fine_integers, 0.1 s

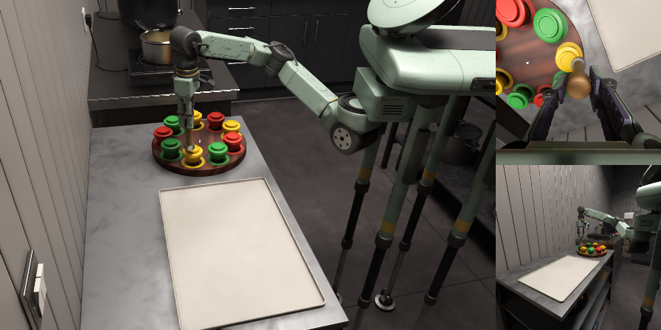R 733 -57 1008, 0 0 -100, 26 97 0, 32. Base. Camera 626 1120 1657, -6 -82 -57, -100 4 5
73261,-5741,100836,4137,31134,36,3193,0,0,0

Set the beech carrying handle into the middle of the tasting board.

72420,-11176,101036,3321,31232,36,2028,14,2,2
